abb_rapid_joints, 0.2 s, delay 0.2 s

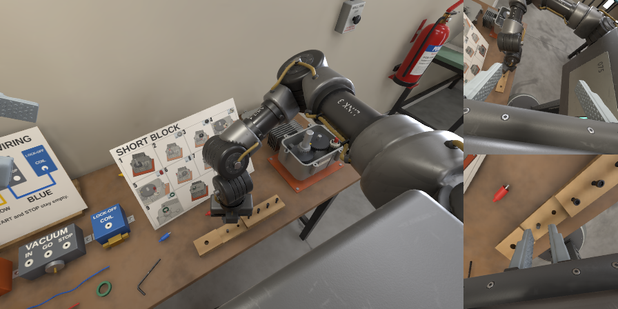R joints 81 22 -119 120 -66 -25 31, 380 -169 89, 5 0 -100, -44 -90 -2, 24. L joints 96 39 -38 132 -65 35 -47, 332 70 604, -13 -81 -56, -96 -3 26, 110. Torso joints 852. Base. Camera 119 -34 743, 57 -30 -77, -47 -88 0
T_ROB_R: MoveAbsJ [81.4,22.1,-118.5,120.1,-65.7,-25.3,31.0], vmax, fine, tool0;
T_ROB_R: g_MoveTo 23.5;
T_ROB_L: MoveAbsJ [96.0,38.7,-38.1,131.6,-64.7,34.5,-46.5], vmax, fine, tool0;
T_ROB_L: g_MoveTo 110.0;
Set_torso [851.9];
Set_base [0.0,0.0,0.0];

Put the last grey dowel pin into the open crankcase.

T_ROB_R: MoveAbsJ [80.3,19.6,-119.4,116.6,-64.2,-22.5,26.9], vmax, fine, tool0;
T_ROB_L: MoveAbsJ [95.8,38.8,-38.0,131.8,-64.6,34.5,-46.6], vmax, fine, tool0;
Set_torso [852.7];
Set_base [-0.1,0.0,0.0];
